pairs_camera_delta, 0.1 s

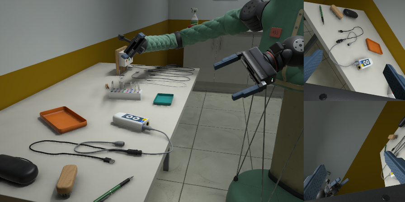R -86 -235 1153, -10 23 -97, -64 73 24, 104. L 216 -60 776, -92 39 7, -29 -77 56, 110. Camera 444, 0 -93 -36

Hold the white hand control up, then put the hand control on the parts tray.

R: position x=+9 y=+13 z=-32 rotation rx=+0.4 ry=-5.2 rz=-10.4 grip=-3 | L: position x=-17 y=+7 z=-4 rotation rx=+6.9 ry=-4.4 rz=-5.5
